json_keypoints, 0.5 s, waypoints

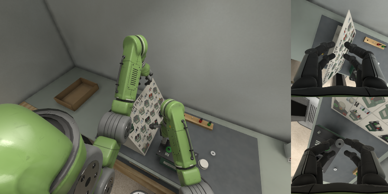R 427 83 984, 0 0 -100, 86 50 0, 24, tips 18 -20 146, 18 20 146, -18 20 146, -18 -20 146. L 586 303 1182, 33 6 -94, 34 -94 6, 22, tips 19 19 147, 18 -19 146, -18 -19 147, -18 19 146. Base. Camera 104 38 1651, 60 31 -74, 46 -89 0
{"right": {"points": [427.2, 83.1, 1103.6, 408.3, 71.7, 983.7, 445.9, 93.5, 983.5], "thumb": [18.2, -20.0, 146.3], "index": [18.4, 19.6, 146.3], "middle": [-18.4, 20.0, 146.3], "ring": [-18.4, -19.5, 146.5]}, "left": {"points": [546.0, 295.5, 1295.4, 592.9, 283.4, 1183.7, 578.6, 322.7, 1181.3], "thumb": [18.7, 18.9, 146.5], "index": [18.4, -19.0, 146.1], "middle": [-18.4, -19.1, 146.6], "ring": [-18.4, 18.9, 146.2]}, "base": [0.0, 0.0, 0.000]}

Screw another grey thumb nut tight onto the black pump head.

{"right": {"points": [429.6, 1.5, 1130.6, 417.7, -13.5, 1010.2, 442.6, 22.0, 1011.1], "thumb": [18.4, -20.3, 146.1], "middle": [-18.4, 20.1, 146.5], "ring": [-18.4, -20.0, 146.5]}, "left": {"points": [545.6, 294.8, 1295.9, 592.5, 282.8, 1184.1, 578.3, 322.0, 1181.7], "thumb": [18.4, 19.1, 146.4], "middle": [-18.4, -19.3, 146.4], "ring": [-18.4, 18.5, 146.2]}, "base": [0.1, 0.0, 0.000]}
